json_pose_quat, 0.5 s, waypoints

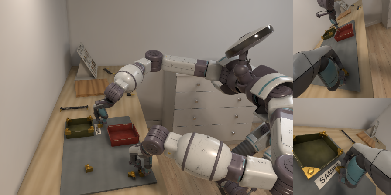R 891 -221 33, 2 1 -100, 38 -93 0, 0, tips 24 42 133, 27 69 136, 8 55 87. L 771 246 32, -2 0 -100, -44 90 1, 0, tips 24 -41 133, 27 -69 136, 8 -54 86. Base. Camera 995 1091 744, -25 -89 -39, -96 26 3
{"right": {"position": [0.891, -0.221, 0.033], "rotation": [0.003, -0.981, -0.193, -0.011], "gripper": 0.000, "thumb": [0.024, 0.042, 0.133], "index": [0.027, 0.069, 0.136], "middle": [0.008, 0.055, 0.087]}, "left": {"position": [0.771, 0.246, 0.032], "rotation": [0.008, 0.223, -0.975, -0.002], "gripper": 0.000, "thumb": [0.024, -0.041, 0.133], "index": [0.027, -0.069, 0.136], "middle": [0.008, -0.054, 0.086]}, "base": [0.000, 0.000, 0.000]}

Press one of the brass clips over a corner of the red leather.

{"right": {"position": [0.891, -0.219, 0.047], "rotation": [0.003, -0.970, -0.242, -0.010], "thumb": [0.024, 0.047, 0.131], "index": [0.028, 0.063, 0.132], "middle": [0.009, 0.055, 0.080]}, "left": {"position": [0.773, 0.241, 0.051], "thumb": [0.025, -0.046, 0.131], "index": [0.028, -0.063, 0.133], "middle": [0.008, -0.055, 0.080]}}
